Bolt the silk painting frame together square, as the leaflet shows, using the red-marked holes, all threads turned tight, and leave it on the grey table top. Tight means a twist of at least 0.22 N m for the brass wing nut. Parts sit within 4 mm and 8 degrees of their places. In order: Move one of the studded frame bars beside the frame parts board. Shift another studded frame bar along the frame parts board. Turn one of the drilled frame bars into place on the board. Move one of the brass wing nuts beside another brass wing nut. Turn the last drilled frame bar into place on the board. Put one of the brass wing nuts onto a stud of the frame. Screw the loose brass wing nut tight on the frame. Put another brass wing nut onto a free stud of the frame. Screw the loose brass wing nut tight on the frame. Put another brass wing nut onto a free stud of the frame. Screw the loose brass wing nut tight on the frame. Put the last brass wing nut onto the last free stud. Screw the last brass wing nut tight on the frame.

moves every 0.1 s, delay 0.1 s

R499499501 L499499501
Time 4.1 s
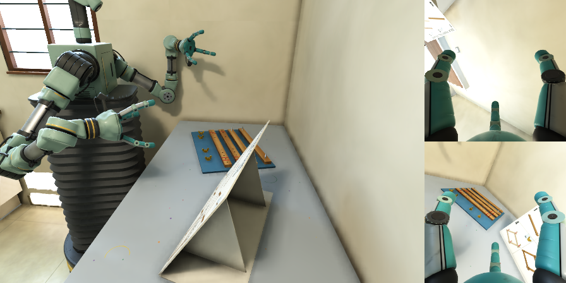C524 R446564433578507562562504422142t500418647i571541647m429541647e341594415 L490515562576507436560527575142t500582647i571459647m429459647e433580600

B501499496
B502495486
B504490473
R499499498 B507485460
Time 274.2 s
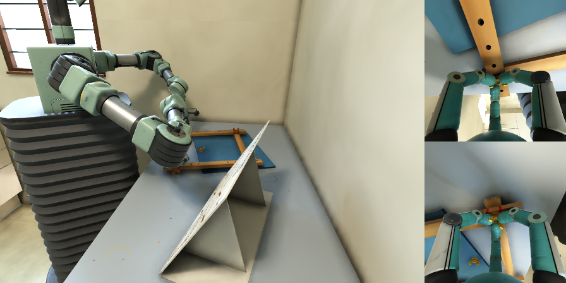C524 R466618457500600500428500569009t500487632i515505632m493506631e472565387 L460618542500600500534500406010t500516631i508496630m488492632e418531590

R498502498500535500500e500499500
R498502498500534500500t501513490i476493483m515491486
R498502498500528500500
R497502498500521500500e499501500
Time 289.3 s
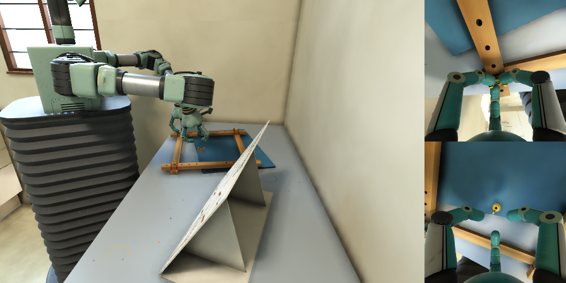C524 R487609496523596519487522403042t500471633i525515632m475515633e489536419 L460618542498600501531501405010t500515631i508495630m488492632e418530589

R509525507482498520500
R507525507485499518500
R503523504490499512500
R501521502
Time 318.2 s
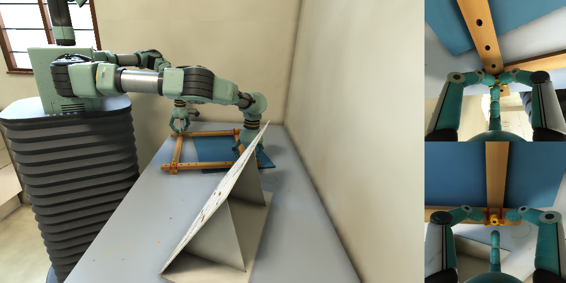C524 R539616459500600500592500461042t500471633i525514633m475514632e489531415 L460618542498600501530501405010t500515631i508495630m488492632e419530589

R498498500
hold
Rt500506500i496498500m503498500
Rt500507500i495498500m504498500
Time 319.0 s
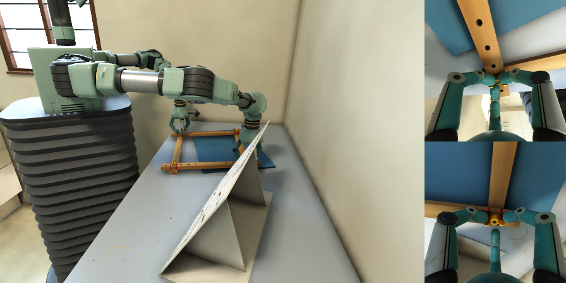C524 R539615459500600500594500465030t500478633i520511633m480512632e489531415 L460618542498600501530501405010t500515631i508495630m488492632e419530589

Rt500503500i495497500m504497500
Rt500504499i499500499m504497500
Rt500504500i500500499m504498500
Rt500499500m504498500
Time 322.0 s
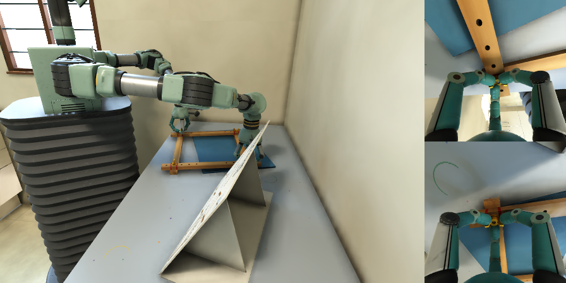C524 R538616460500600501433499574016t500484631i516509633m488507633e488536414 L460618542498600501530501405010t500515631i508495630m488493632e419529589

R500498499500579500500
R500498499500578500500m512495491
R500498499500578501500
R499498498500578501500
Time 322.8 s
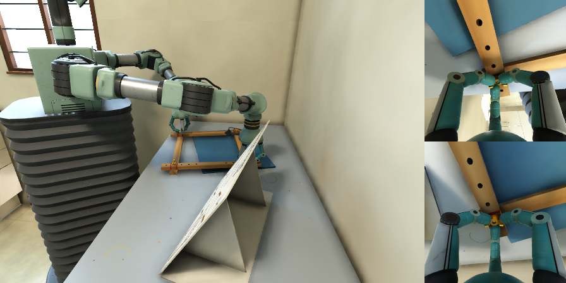C524 R539616460500600500576500565017t500483632i516509633m488507633e488540413 L460618542498600501530501405010t500515631i508495630m488492632e419529589

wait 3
Rt500501500i494500497m506498496
Rt500499500i499500500m501500500
Rt500498500i501501500m499501500
Rt500497500i502502500m498501500
Rt500496500i503502500m496502500
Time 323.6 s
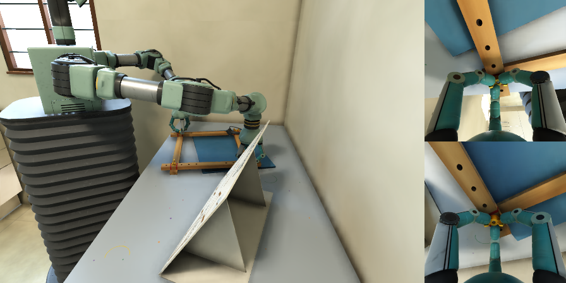C524 R539616460501600500582499558018t500482632i516509633m487507633e488540413 L460618542498600501530501405010t500515631i508495630m488493632e419529589

Rt500491502i507504500m490506500
Rt500488501i510506499m489507500
Rt500492501i506504500
Rt500497499i503502500
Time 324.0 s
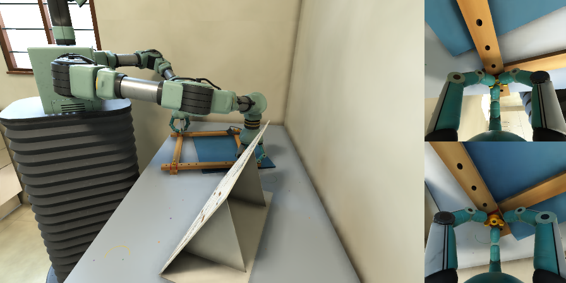C524 R539616460501600500582499557035t500473633i523513633m480511633e488540413 L460618542498600501530501405010t500515631i508495630m488492632e419529589

hold
R497498500500487500500t500501500
R497498500500465500500t500501500
R497498501500443500500
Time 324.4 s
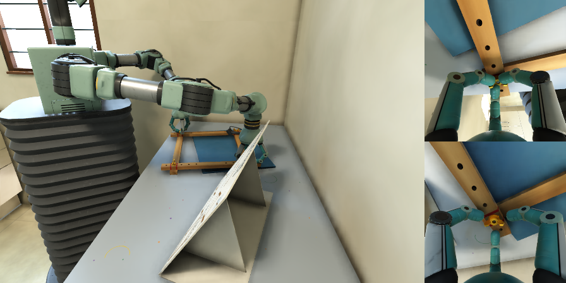C524 R539616460501600500580499560043t500470632i526515633m475514633e488540413 L460618542498600501530501405010t500515631i508495630m488492632e419529589

R497498501500431500500
R496498501500426500500
R497498500500424500500
R497498500500424500500
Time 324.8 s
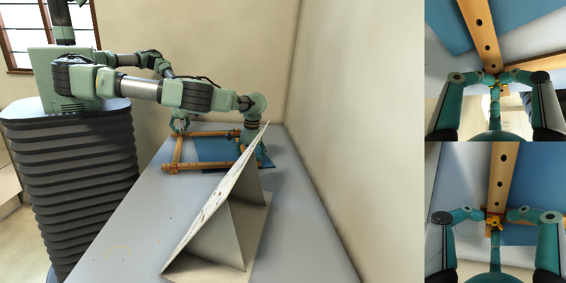C524 R539616460500600501523499597043t500471633i526515633m475515633e488538413 L460618542498600501530501405010t500515631i508495630m488492632e419529589

R497498500500424500500
R496498499500424499500
R497498499500424499500
R497498498500424499500
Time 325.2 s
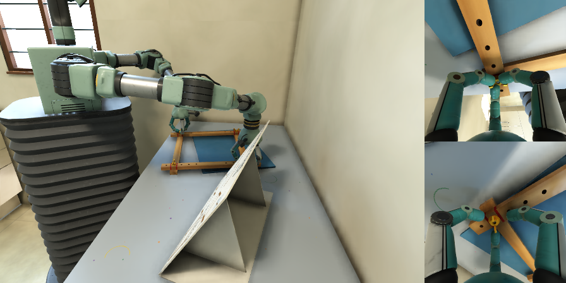C524 R538616460500600501441499580043t500471633i526515633m475515633e488536413 L460618542498600501530501405010t500515631i508495630m488492632e419529589

R498499498500424500500
R498499499500424500500
R499498499500424500500
R499498499500424499500
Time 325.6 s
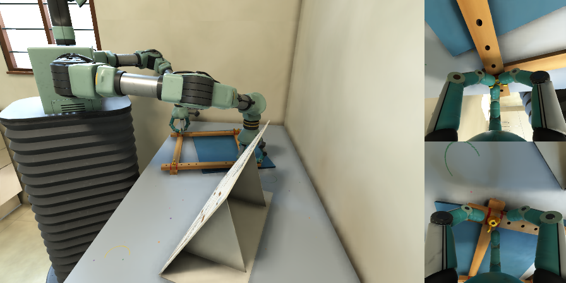C524 R538616459499600500400499496043t500471633i526515633m475515633e488535413 L460618542498600501530501405010t500515631i508495630m488492632e419529589

R499498499500424499500
R499498499500424500500
R500498499500424500500
R500498500500424500500
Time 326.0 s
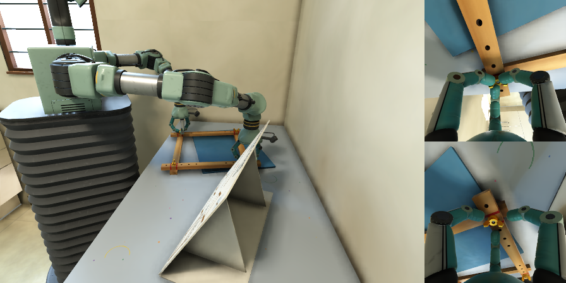C524 R538616459499600500438500421043t500471633i526515633m475515633e488533414 L460618542498600501530501405010t500515631i508495630m488492632e419529589

R500498500500424499500
R499498500500424499500
R499498501500424500500
R499499501500424500500
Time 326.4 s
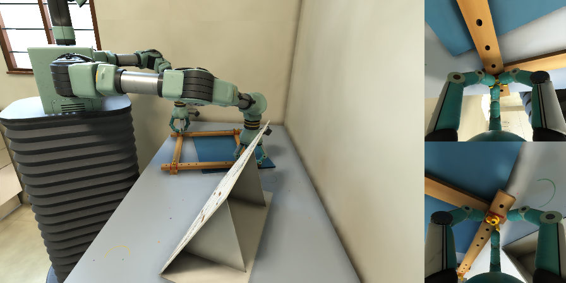C524 R539616459500600500509500400043t500471633i526515633m475515633e488532414 L460618542498600501530501405010t500515631i508495630m488492632e419529589

R499499501500424500500
R499498501500437500500
R499498500500460500500
hold
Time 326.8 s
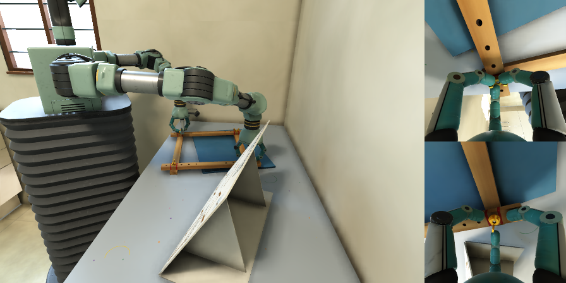C524 R539616459500600500580500440043t500471633i526515633m475515633e488532415 L460618542498600501530501405010t500515631i508495630m488492632e419529589

hold
hold
hold
Rt500505500i496498500m504498500
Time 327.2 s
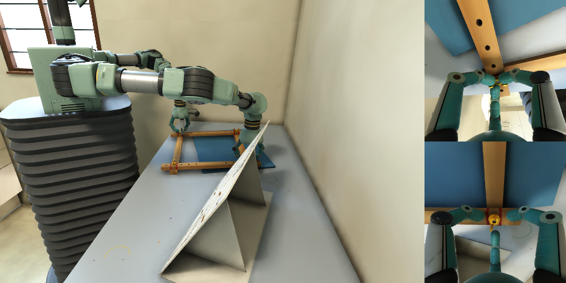C524 R539616459500600500589500454043t500471633i526515633m475515633e489532415 L460618542498600501530501405010t500515631i508495630m488492632e419529589

Ri496497500m504497500
Rt500505500i496497500m504497500
Rt500503500i496497500m504497500
Rt500503500i495498500m505498500
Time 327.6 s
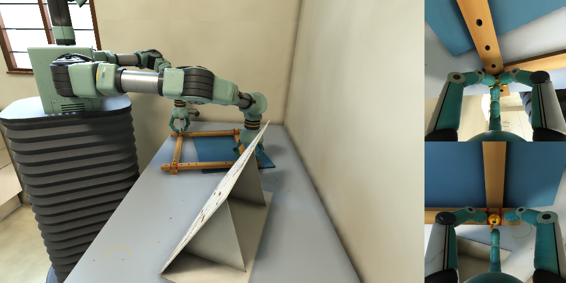C524 R539616459500600500589500454033t500476632i522512633m479512633e489532415 L460618542498600501530501405010t500515631i508495630m488492632e419529589

Ri495498500m505498500
Rt500503500i495498500m505498500
Rt500503500i496497500m505497500
Rt500504500i496497500m504497500
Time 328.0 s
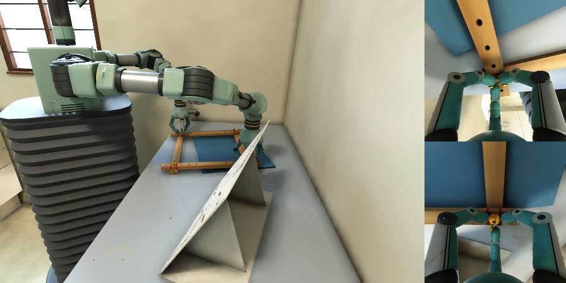C524 R539616459500600500589500454023t500479633i516510633m484509633e489532415 L460618542498600501530501405010t500515631i508495630m488492632e419529589

Rt500504500i496497500m505497500
Rt500504500i495497500m505497500
Rt500499500i498499500m500500499
Rt500502498i496498497m503498497
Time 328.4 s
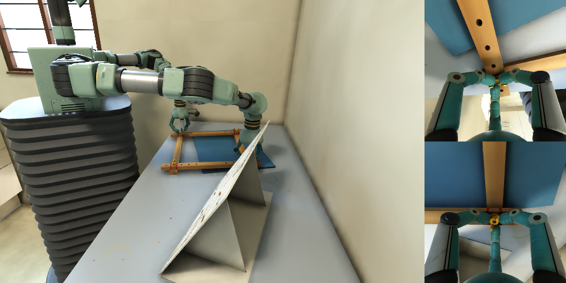C524 R539615459500600500589500454015t500482634i513507634m489507634e489532415 L460618542498600501530501405010t500515631i508495630m488492632e419529589

R498499500t500505496i493496494m505496495
R498499500500504500500
R498498500500524500500t500506497m504497498
R497498499500547500500i493495495
R497498499500565500500
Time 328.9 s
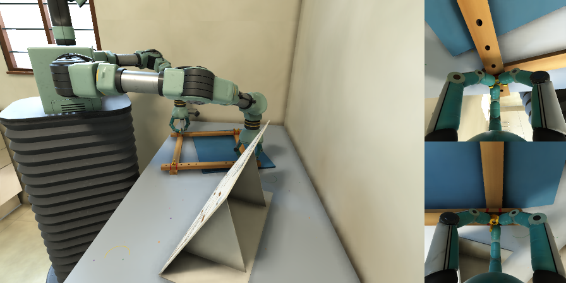C524 R539616459500600500585500448013t500482633i513508633m491506631e489532415 L460618542498600501530501405010t500515631i508495630m488492632e419529589

R497498500499572500500m503496498
R498498500499575500500t500506496i492494494
R498499501499576500500t500507496i491494493m504495497
R498499501500576499500t500508495i491493492
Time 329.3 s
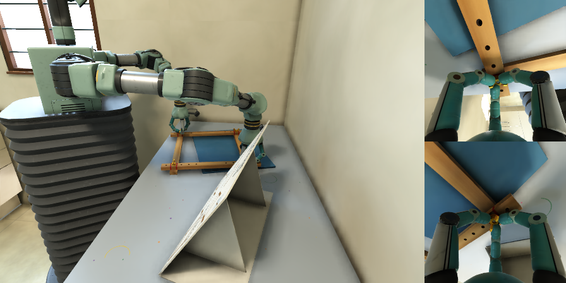C524 R539616459499600500525500403013t500482633i513507633m491506632e488533415 L460618542498600501530501405010t500515631i508495630m488492632e419529589

R498499501500576499500m505495496e500503503
R498498501500576499500i491492492
R498498501500576500500
R498498501500577500500
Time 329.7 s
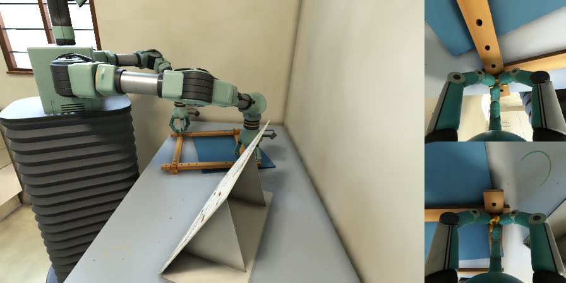C524 R538616459500600500434500424013t500482632i512508633m491507632e488533414 L460618542498600501530501405010t500515631i508495630m488493632e419529589

R498498500500577500500
R499499500500576500500i491491492m504494497
R499499500500576501500
R499499500500576501500
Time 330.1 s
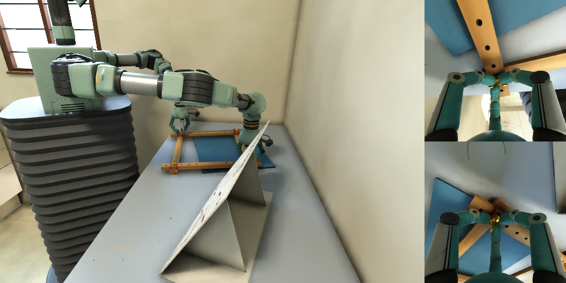C524 R538616460500600501400500490013t500482632i512508633m491507632e488534414 L460618542498600501530501405010t500515631i508495630m488493632e419529589

R499499500500577501500
R500499500500576500500
R500499500500576500500
R500499499500576500500
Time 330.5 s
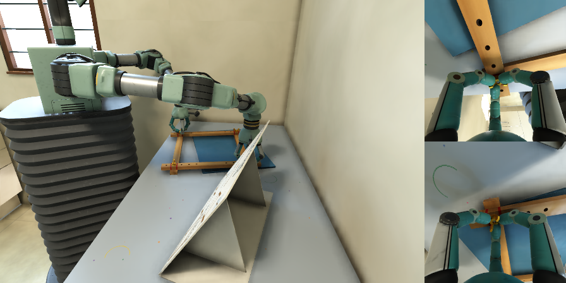C524 R538616460500600501428499570013t500482632i512508633m491507632e488536414 L460618542498600501530501405010t500515631i508495630m488493632e419529589

R500499499500577501500i491491491m503494498
R499499499500577501500
R499499499500576500500
R499499499500576500500
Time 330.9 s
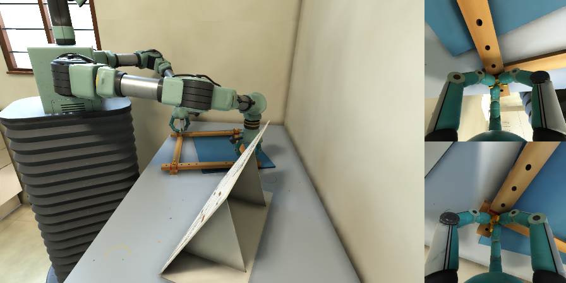C524 R539616460500600501507499600013t500482633i513507633m491506632e488538414 L460618542498600501530501405010t500515631i508495630m488493632e419529589

R499499499500572500500m502495498
R499499499500552500500
R498499499500529500500
hold
